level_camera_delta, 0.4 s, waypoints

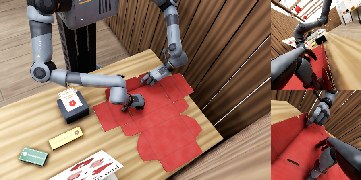R 148 1041 543, 6 100 1, 93 -6 36, 72, tips 17 -17 119, 28 99 125, 6 44 75, -13 40 67. L 213 1005 680, -33 94 -12, 70 32 63, 41, tips 17 -7 117, 27 -85 119, 6 -44 75, -13 -40 67. Base. Camera 1055, 12 84 52, 99 -14 0

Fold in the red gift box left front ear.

R493522500500499504485t500500500i499490502m500500500r500500500 L519492490495498495501t501500500i500500500m500500500r500500500 B500500500
